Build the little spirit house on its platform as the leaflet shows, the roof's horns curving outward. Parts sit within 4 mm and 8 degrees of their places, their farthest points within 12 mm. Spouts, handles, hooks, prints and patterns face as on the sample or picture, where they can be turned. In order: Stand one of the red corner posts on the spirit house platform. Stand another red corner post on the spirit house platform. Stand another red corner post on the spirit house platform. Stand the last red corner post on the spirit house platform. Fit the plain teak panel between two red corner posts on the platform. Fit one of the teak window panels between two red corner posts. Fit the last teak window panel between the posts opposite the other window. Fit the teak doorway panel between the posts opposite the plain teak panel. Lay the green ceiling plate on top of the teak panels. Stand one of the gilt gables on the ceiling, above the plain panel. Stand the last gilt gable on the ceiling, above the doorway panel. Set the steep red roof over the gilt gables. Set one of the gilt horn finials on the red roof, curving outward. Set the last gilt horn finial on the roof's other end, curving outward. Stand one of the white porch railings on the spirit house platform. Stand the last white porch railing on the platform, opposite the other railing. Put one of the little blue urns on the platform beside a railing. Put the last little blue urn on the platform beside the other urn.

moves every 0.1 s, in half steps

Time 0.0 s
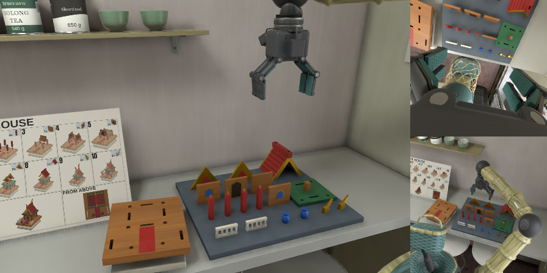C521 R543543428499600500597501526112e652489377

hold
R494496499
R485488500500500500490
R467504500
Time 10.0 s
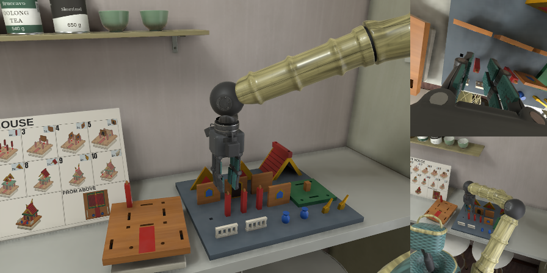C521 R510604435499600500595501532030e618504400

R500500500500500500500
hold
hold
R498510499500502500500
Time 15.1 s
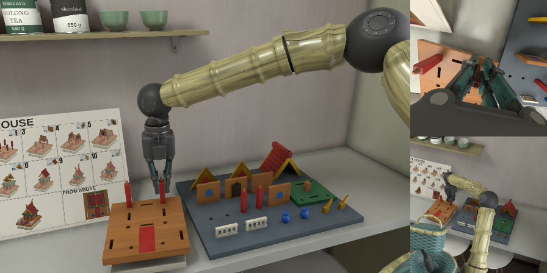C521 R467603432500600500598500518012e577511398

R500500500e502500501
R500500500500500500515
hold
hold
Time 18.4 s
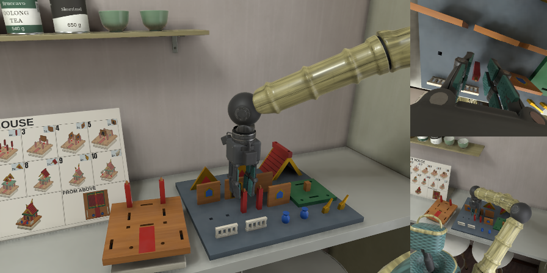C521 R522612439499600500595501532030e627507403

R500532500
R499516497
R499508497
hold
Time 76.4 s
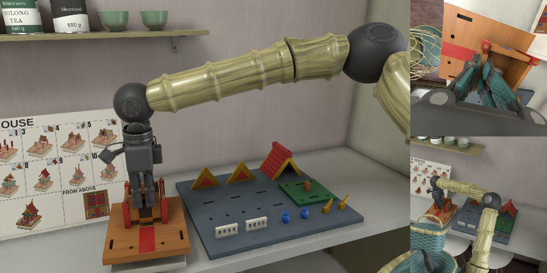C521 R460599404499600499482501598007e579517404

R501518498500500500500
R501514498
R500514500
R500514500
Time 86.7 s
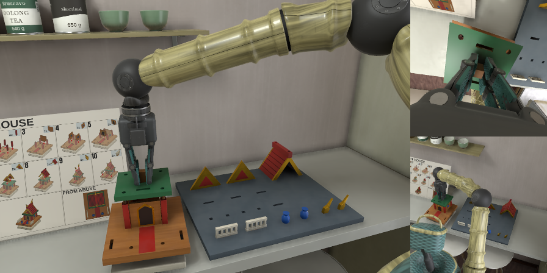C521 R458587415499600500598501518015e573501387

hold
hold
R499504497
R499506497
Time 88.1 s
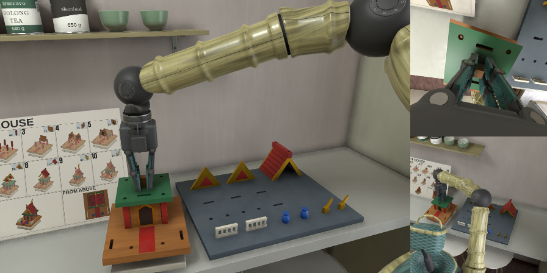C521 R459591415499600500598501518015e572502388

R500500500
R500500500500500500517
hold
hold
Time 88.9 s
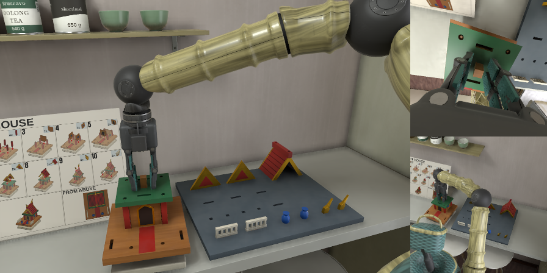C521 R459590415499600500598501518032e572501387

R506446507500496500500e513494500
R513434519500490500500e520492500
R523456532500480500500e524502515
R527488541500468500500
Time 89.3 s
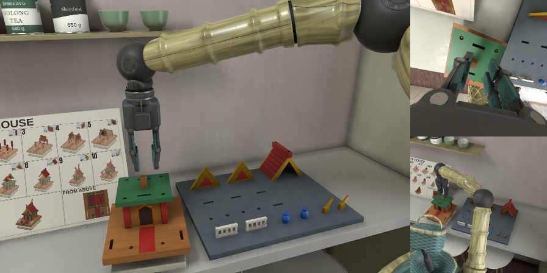C521 R461578419499600500596501526032e576501388

R529508546500462500500
R530512545500462500500
R529512542500462500500
R527516541501462498500e525528536
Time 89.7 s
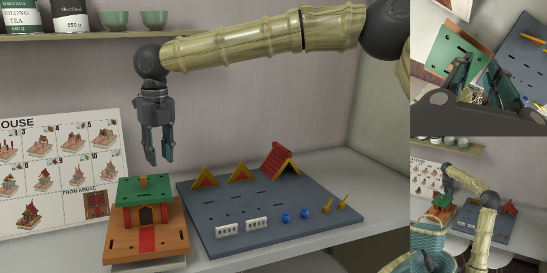C521 R468580429499600499585501553032e583505396

R527516541501462498500e527530537
R528518539500462500500
R528516539500462500500
R527516541500462500497
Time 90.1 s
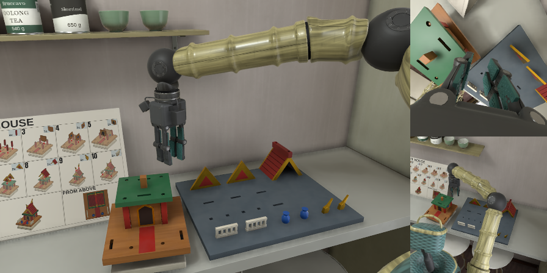C521 R474584438499600500566501575032e589511403

R527518541500462500497
R527518541500462500500
R528516539500462500500e527530528
R528516539500462500500e527532528
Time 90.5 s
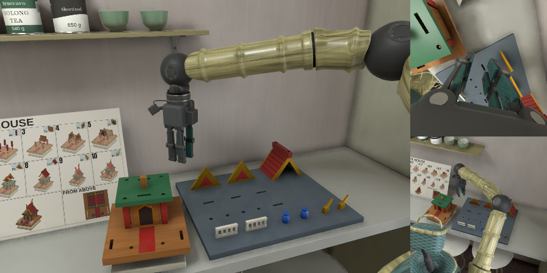C521 R479587446499600499545501590029e594518409

R527518541500464500500e524530524
R527518541502464501500e522528523
R528516539502462501500e521526521
R528518539500462500500e521528521
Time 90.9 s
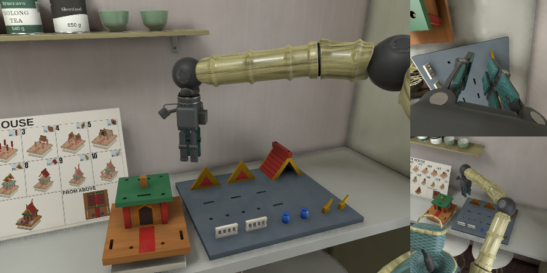C521 R486591455499600499517501599029e599524414

R527520541501462498500e518528519
R526524538501462498500e518530519
R525524538500462500500e518530519
R524528535500464500500e518530519
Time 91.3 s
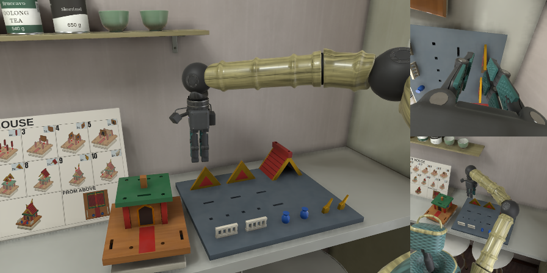C521 R492596465500600499484501599029e603531419

R521534531502472501500
R516536523500480500500
R509526513500490500500
R503514503
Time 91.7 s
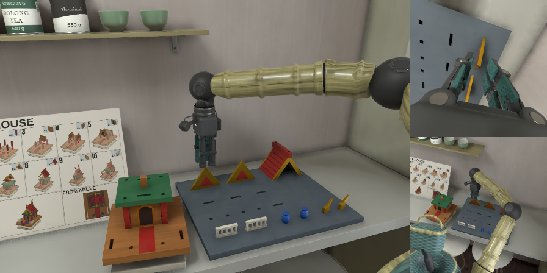C521 R496603470499600499469501595029e606536422

hold
hold
hold
hold
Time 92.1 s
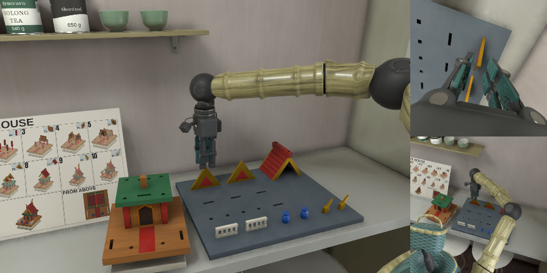C521 R496604470499600499469500595029e606536422

R498510499
R498522499
R498538499e500520509
R499548502e499524511
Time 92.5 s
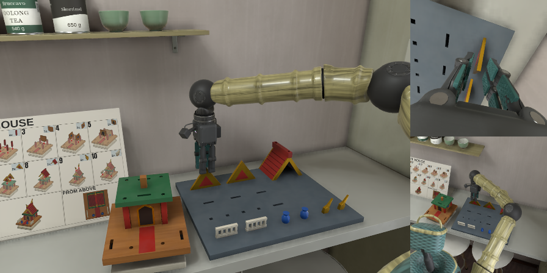C521 R496610470499600499469500595029e606538423

R499544502e499520508
R500530500e499514506
R499516497
R501508498
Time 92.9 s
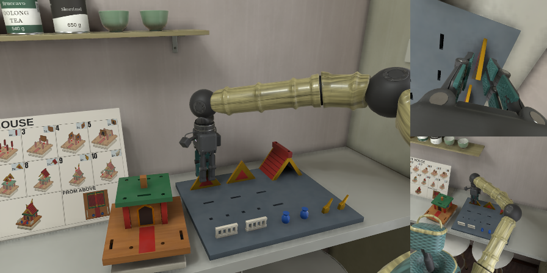C521 R496616470499600499469500595029e606541424

hold
R500500500
R498498499500500500471
hold
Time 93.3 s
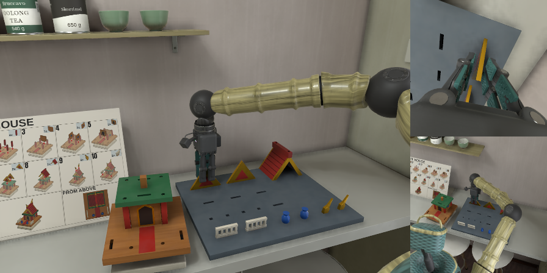C521 R496616470499600499469500595015e606541424

R500500500
hold
R500498500
R500484500
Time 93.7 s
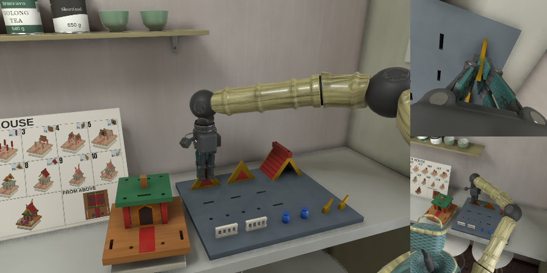C521 R496616470500600499469500595007e606541424

R498464499
R492436490
R481416478e489464482
R465412460501504498500e477462478
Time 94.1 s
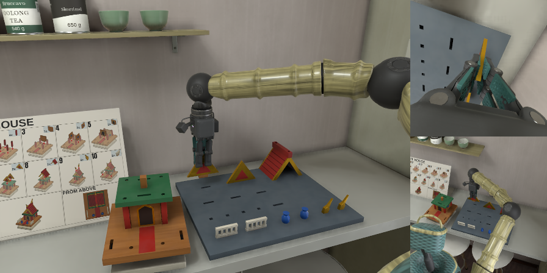C521 R493601467499600500469500595007e605535421

R451422443501506498500e467462476
R442432434500506500500
R436438427500506500500
R437442425500506500500
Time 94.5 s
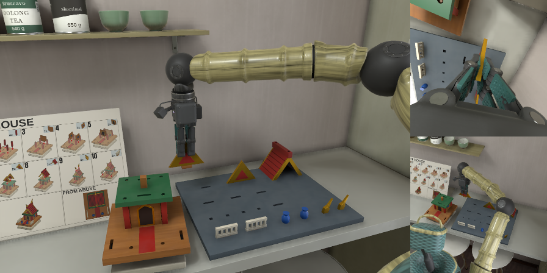C521 R482588454500600500473500596007e596526415

R437446425500506500500e454470470
R435448425499506502500e452474471
R434452424499506502500e446474469
R433460421500506500500e443476465
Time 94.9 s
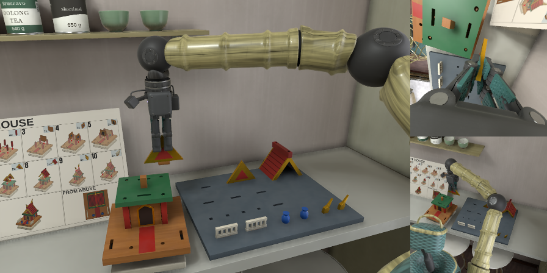C521 R466576436499600500478500598007e585519408

R434476424500506500500e444482468
R451504445
R471528467
R489528486
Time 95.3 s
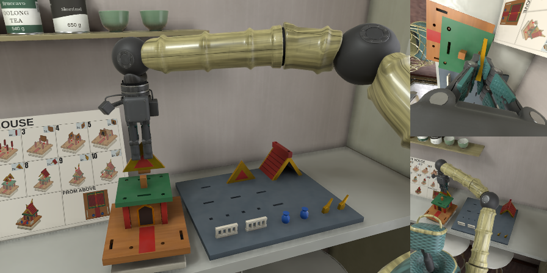C521 R457577425500600500480500598007e576517403

R497516497
R501506498500502500500
hold
R500500500500500500500
hold
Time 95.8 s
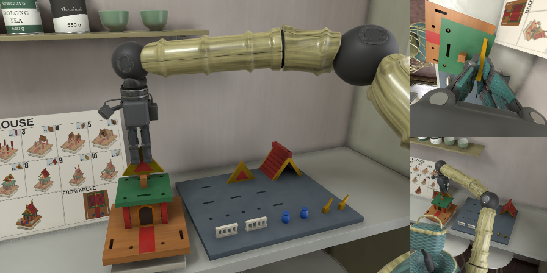C521 R456579424500600500481500598007e575518404

hold
R500502500
R499506502497500501500
R499512502
R500516500
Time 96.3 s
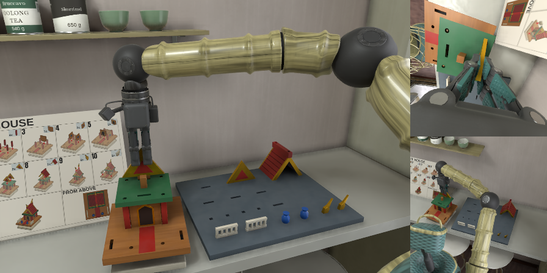C521 R456581425499600499481501598007e575519404

R501516498
R501516498
R500518500
R500518500e500512509
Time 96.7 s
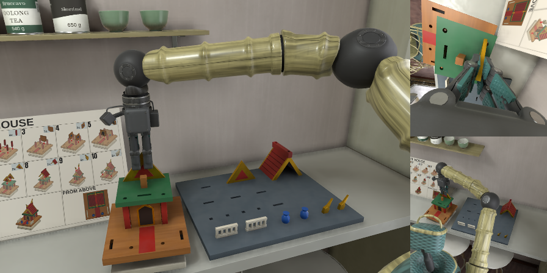C521 R457583425499600499481501598007e575520405

R498514499
hold
hold
R500508500
R500502500
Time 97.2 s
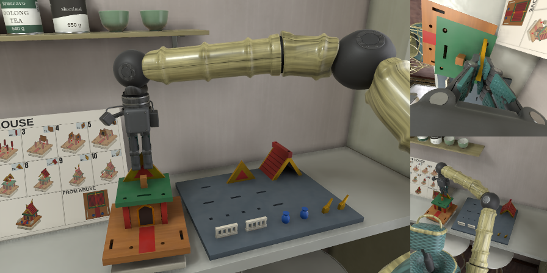C521 R457583425499600499481501598007e575520405

R500500500
R500500500500498500517
hold
hold
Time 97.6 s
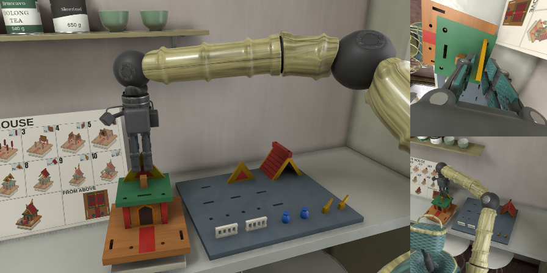C521 R456583425500600499480501598024e575520405

hold
R500496500
R500484500
R500468500
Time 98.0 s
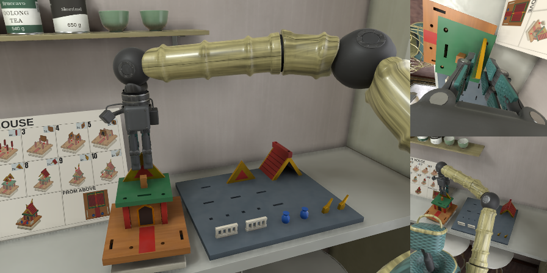C521 R457581425499600499480501598024e575520405

R504440502
R513420506e510478487
R540432523e535482501
R569460542500498500500e560488512
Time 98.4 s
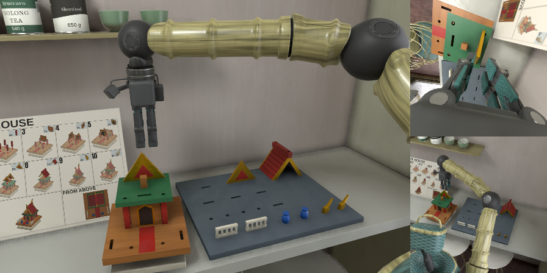C521 R462567428499600499480501598024e579515403

R584496551500496500500e578498522
R588522553500494500500e582508528
R584538551e579516529
R582542552500496500503e574520529
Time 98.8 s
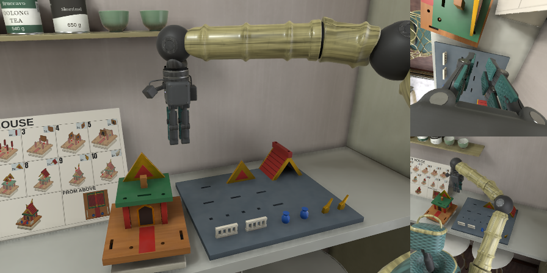C521 R481572440499600499477500597024e596516409

R580544556500496500503e569522527
R579542558500496500503e565524525
R576542561501496498500e563526522
R574540564501496498500e557528519
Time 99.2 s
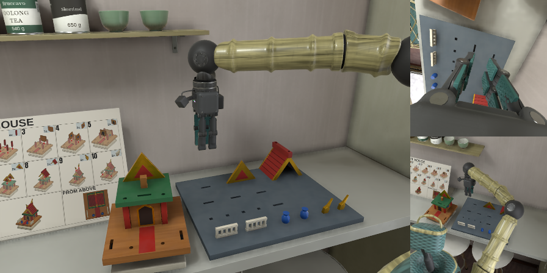C521 R499581453499600500473500596027e612522414

R571540565500496500500e553530520
R572540568500496500500e552530517
R571540570501496498500e545530516
R568542568501496498500e542532515
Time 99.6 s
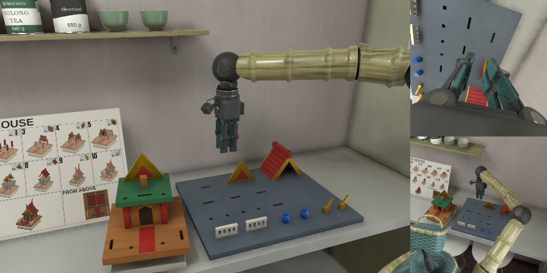C521 R512589466499600499471500596027e623529418

R564548567500496500500e542534515
R559552558500496500500e535534514
R543548541e525528512
R522540523
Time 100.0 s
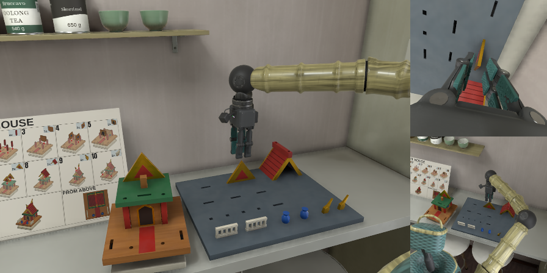C521 R526601480499600499468501595027e631536421

R507526508
R503514503
hold
hold
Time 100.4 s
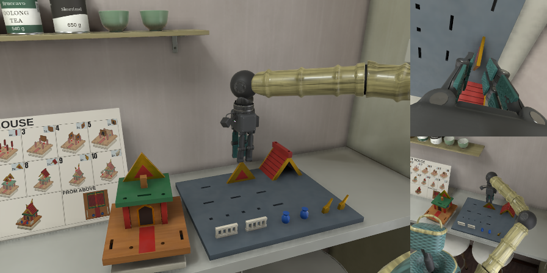C521 R526604481499600499468500595027e631538422

hold
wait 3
R497498497
hold
R498500499
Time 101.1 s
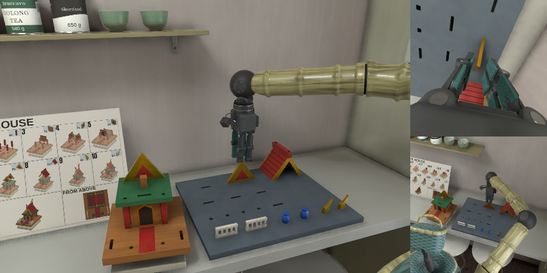C521 R526604480499600499468500595027e631537422

hold
R500500500
R500504500
R500514500
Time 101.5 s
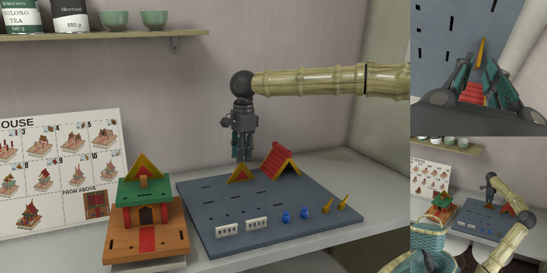C521 R526604480499600499468500595027e631537422

R500528500
R500544500e502522510
R501548498
R501540498
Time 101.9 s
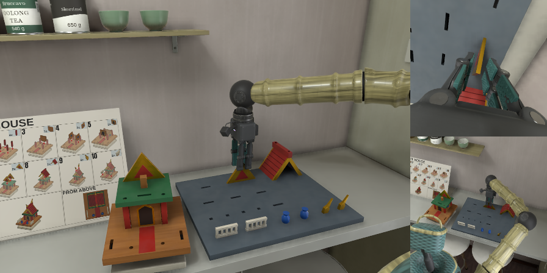C521 R526613480499600499468501595027e632541424

R500522500
R498510499
R498506499
hold
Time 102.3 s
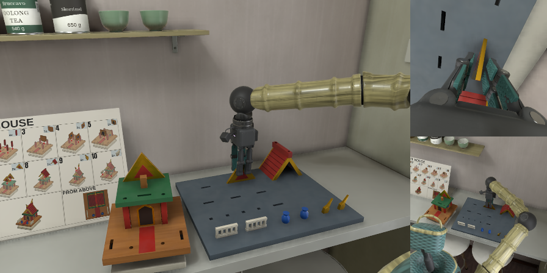C521 R526616480499600499468500595027e631542424

hold
R500498500500500500473
hold
hold
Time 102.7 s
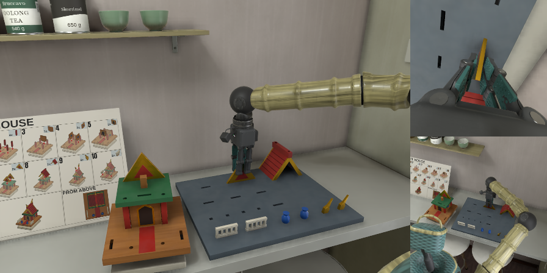C521 R526616481499600499468500595007e631542424

hold
hold
hold
R501492498
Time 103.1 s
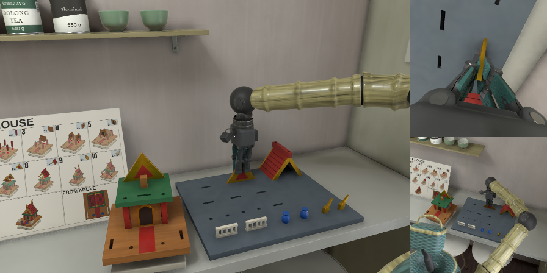C521 R526616480499600499468500595007e631542424

R501478498
R497454497e499484493
R493426490500502500500e497472488
R485410475e492460483
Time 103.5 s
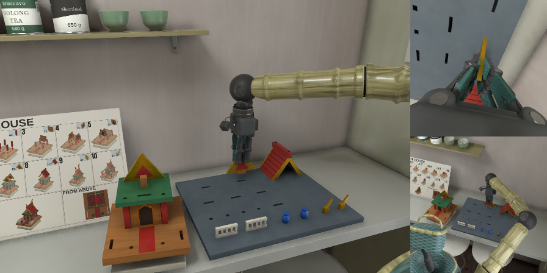C521 R526604479499600499469500595007e631538422

R473410457501502498500e487456481
R464422440501504498500
R454438426498504499500
R451452419498504499500
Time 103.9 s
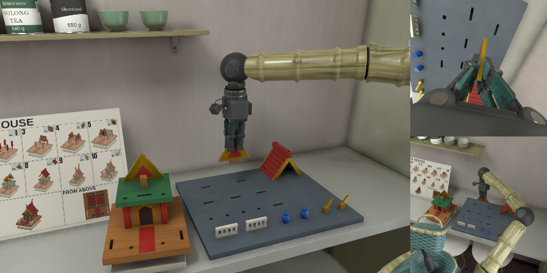C521 R517588465500600500471500596007e628528418

R448464412e477468483
R446472412500504500500e475474487
R446478412
R444478411497504501500
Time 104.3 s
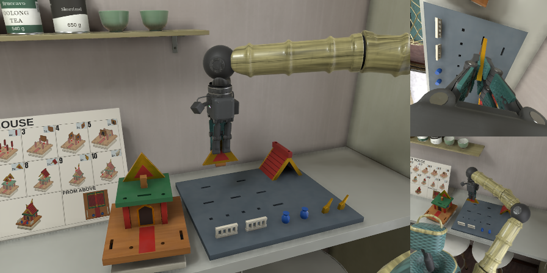C521 R507583448500600500474500596007e622521414

R440474414e460472482
R434474417499502502500e451476482
R430474422500504500500e444474479
R428474427500504500500e437476480
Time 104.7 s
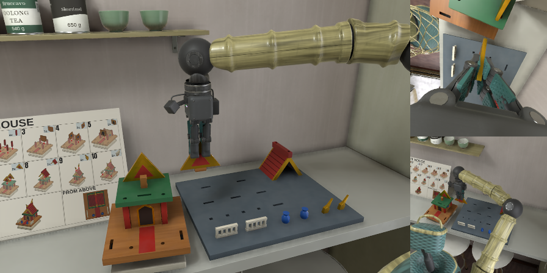C521 R493578430500600500476500597007e611514409

R423472432499504502500e433478478
R419472437e426482475
R415474440500504500500e419486474
R413486441e419490474
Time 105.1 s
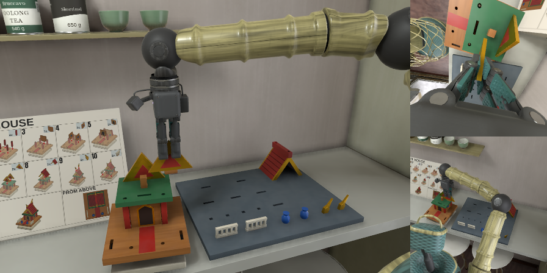C521 R475572416500600499479501598007e595510404

R414504443500502500500e420496477
R433522454499502502500e437506484
R461534474499502502500e464512497
R485534489
